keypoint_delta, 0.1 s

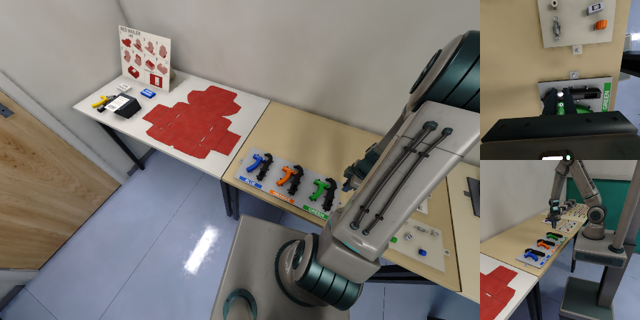R 430 664 305, 1 100 0, -46 1 -89, 12. Base. Camera 1562, 0 84 55, 100 0 0

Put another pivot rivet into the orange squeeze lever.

R439500533493500489504500511 B500500500
